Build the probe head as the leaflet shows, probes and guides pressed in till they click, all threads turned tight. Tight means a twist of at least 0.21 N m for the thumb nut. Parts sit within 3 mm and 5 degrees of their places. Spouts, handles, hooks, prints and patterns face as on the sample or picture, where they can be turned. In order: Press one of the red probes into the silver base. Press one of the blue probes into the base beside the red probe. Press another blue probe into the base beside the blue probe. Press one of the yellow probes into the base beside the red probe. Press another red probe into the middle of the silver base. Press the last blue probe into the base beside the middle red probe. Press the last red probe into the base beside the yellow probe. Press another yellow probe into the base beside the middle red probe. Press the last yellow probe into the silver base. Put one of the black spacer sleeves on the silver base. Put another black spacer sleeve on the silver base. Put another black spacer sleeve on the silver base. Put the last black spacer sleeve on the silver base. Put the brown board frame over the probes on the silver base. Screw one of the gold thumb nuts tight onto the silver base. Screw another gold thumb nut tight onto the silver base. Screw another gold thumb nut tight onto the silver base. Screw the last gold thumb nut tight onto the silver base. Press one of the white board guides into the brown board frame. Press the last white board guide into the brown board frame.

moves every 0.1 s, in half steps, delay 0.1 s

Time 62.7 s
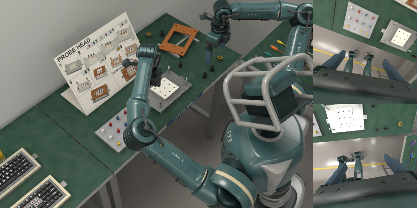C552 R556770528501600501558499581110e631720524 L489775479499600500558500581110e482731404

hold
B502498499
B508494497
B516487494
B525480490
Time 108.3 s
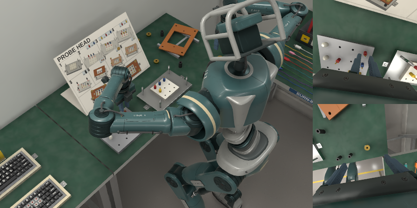C552 R577809588500600500569500572110e652765585 L460827504499600500569500572022e449754432

L502528501
L500524500
L500516500
hold
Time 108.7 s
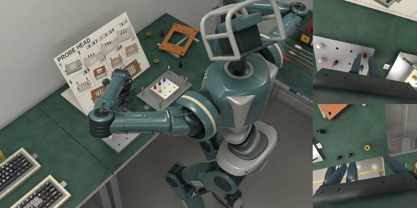C552 R577809588500600500569500572110e652765585 L460831504500600500569500572022e448755433

hold
L500498500500500500478
hold
L500500500
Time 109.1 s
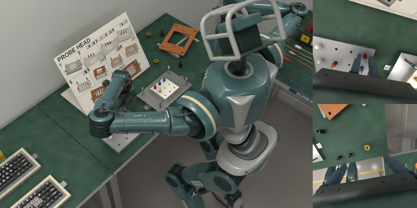C552 R577809588500600500569500572110e652765585 L460832504500600500569500572021e448756433

hold
hold
hold
L500498500
L500486500e502488501
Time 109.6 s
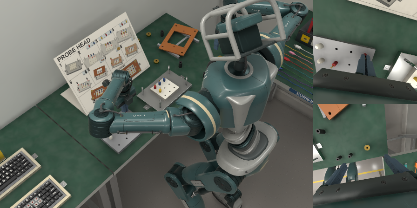C552 R577809588500600500569500572110e652765585 L460832504499600500569500572003e448756433

L501470502
L507448504
L514430510
L536426527
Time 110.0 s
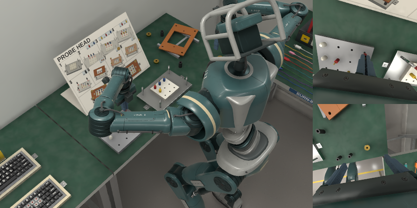C552 R577810588500600500569500572110e652765585 L461826505499600500569500572003e449753432

L560434545
L579458557e507464575
L589480564e510470591
L592494568e514480598
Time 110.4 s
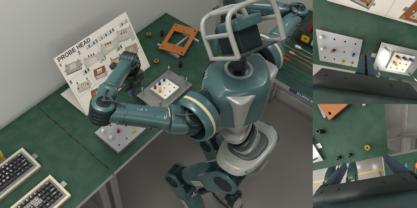C552 R577810588500600500569500572110e652765585 L472813513499600500569501572003e450746442

L592500569e521486603
L591502567e528490600
L591508565e536492601
L584522561e535508592
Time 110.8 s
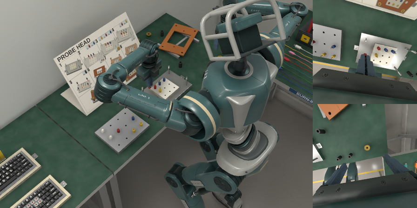C552 R577810588500600500569500572110e652765585 L491813527499600499569501572003e454742463

L570538552e534516581
L544542534
L521538515
L505530504
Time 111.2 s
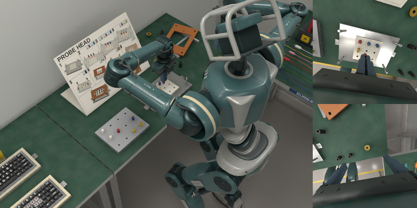C552 R577809588500600500569500572110e652765585 L505819537499600500569501572003e461744480

L500518500
hold
hold
hold
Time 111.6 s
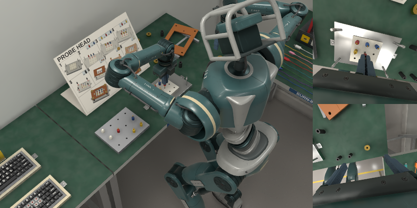C552 R577810588500600500569500572110e652765585 L506823538500600500569500572003e461747481

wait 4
L500506500
L498510499
L498514499
L499512502
